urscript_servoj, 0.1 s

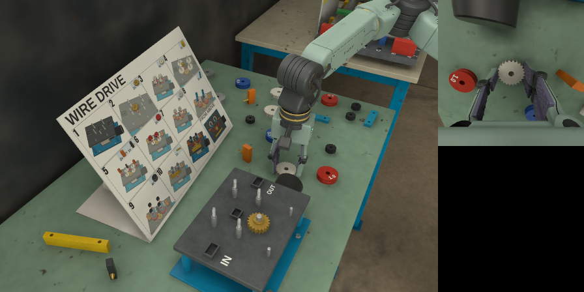R joints 29 105 -94 105 -76 82 -23, 673 199 840, 0 0 -100, 99 13 0, 47. Torso joints 613. Base. Camera 484 856 1467, 38 -66 -65, -87 -49 0
servoj([0.5065, 1.8409, -1.6382, 1.8372, -1.3224, 1.4381, -0.3948])
rq_move(156)
set_torso([0.613])
set_base([0.000, 0.000, 0.0000])

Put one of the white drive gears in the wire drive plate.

servoj([0.5082, 1.8489, -1.6278, 1.8349, -1.3121, 1.4462, -0.3971])
rq_move(175)
set_base([0.000, 0.000, -0.0002])
